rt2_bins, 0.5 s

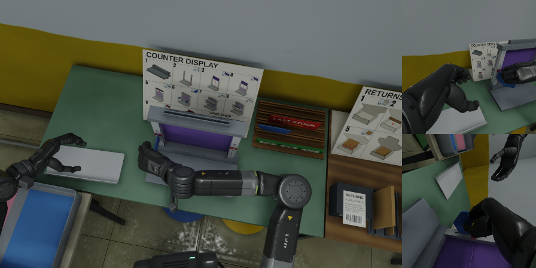R 553 103 155, 66 -1 -75, 11 99 9, 1, tips 15 39 124, 20 55 124, 4 55 126, -12 63 122, -27 65 110. L 526 319 235, 9 -66 -75, -96 14 -24, 60, tips 15 -9 124, 21 -84 125, 4 -85 125, -12 -85 122, -28 -87 109. Base. Camera 224 -33 1163, 37 -2 -93, -2 -100 2

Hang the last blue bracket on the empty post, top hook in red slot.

0 128 128 128 128 128 128 207 128 122 128 128 135 128 128 135 128 128 131 128 128 131 128 128 128 128 128 128 128 93 128 128 128 128 128 128 128 128 128 128 128 128 128 128 128 128 128 128
